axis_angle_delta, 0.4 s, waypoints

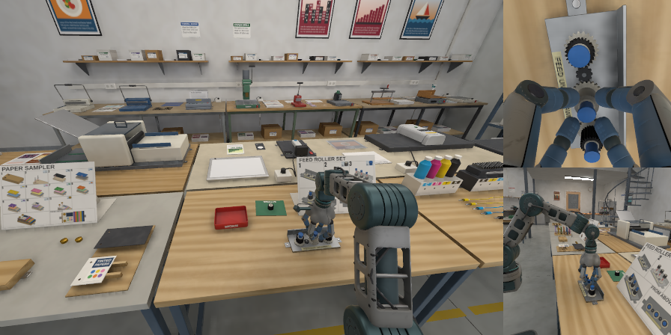R 504 -279 62, 0 0 -100, 49 -87 0, 32, tips 0 -25 158, 26 0 158, 0 26 158, -26 0 158. Base. Camera 27 138 702, 84 -24 -49, -27 -96 0

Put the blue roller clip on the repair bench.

position: 0.0 0.2 0.3; gripper: 1.4; thumb: 0.0 0.9 0.0; index: -0.9 0.0 0.0; middle: 0.0 -0.9 0.0; ring: 0.9 0.0 0.0
base: 0.0 0.0 0.0
